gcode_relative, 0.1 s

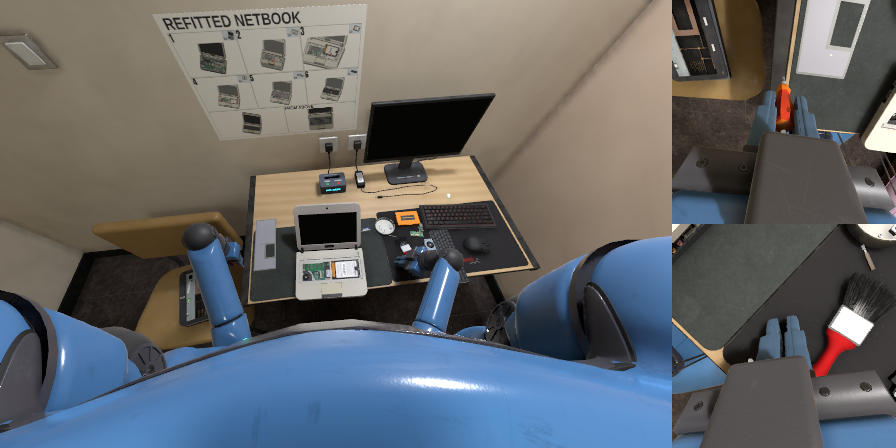R 388 -278 771, 33 41 -85, 83 -56 6, 8. L 396 313 880, 9 0 -100, -2 -100 0, 20. Base. Head -5 60. Camera 96 -5 1614, 49 -4 -87, -8 -100 0

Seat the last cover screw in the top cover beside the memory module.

T1 G91 G1 X0.0 Y0.0 Z0.0 A-0.1 B0.0 C0.0 S5.4
T2 G91 G1 X0.0 Y0.0 Z0.0 A0.0 B0.0 C0.0 S0.1
